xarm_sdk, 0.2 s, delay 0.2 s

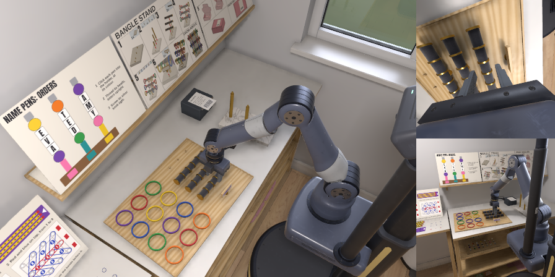R 494 125 877, 0 0 -100, -100 6 0, 45. Base. Camera 90 815 2078, 34 -54 -77, -85 -53 0
arm.set_servo_cartesian([493.9, 125.2, 877.0, -179.8, -0.2, -93.3])
arm.set_gripper_position(346)
base.move(0.0, 0.0, 0.0)

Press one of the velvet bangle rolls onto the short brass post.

arm.set_servo_cartesian([494.6, 127.1, 874.3, -179.6, 0.2, -93.5])
base.move(0.1, -0.1, 0.0)
